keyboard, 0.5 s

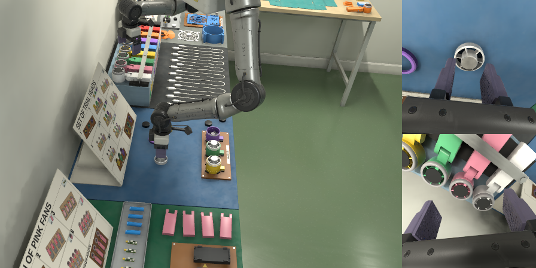R -231 935 1691, -5 100 6, 67 8 -74, 94. L -53 1129 1240, 1 100 0, 0 0 -100, 40. Base. Camera 1182, 6 64 77, 100 -9 0

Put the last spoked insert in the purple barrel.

L> f7 e1
